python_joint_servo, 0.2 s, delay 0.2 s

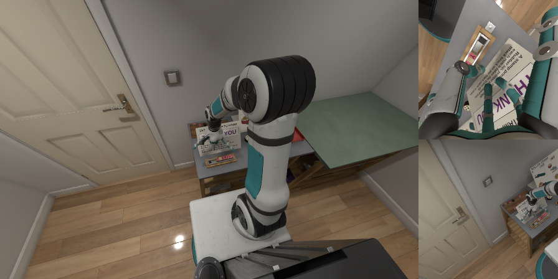R joints -5 17 125 0 40 23, 473 34 129, -3 -1 -100, 95 -31 -2, 31, tips 0 -23 147, 111 -36 130, 14 19 147, -14 19 147, -112 -36 130. Torso joints 640. Base. Camera 14 170 818, 59 -14 -80, -23 -97 0
arm.servo_j([-0.084, 0.292, 2.181, -0.008, 0.694, 0.407])
arm.gripper.move(0.031)
arm.move_thumb(0.000, -0.023, 0.147)
arm.move_index(0.111, -0.036, 0.130)
arm.move_middle(0.014, 0.019, 0.147)
arm.move_ring(-0.014, 0.019, 0.147)
arm.move_little(-0.112, -0.036, 0.130)
torso.move(0.640)
base.move(0.000, 0.000, 0.000)

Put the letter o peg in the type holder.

arm.servo_j([-0.111, 0.333, 1.892, -0.011, 0.957, 1.109])
arm.move_index(0.112, -0.037, 0.130)
arm.move_middle(0.014, 0.020, 0.147)
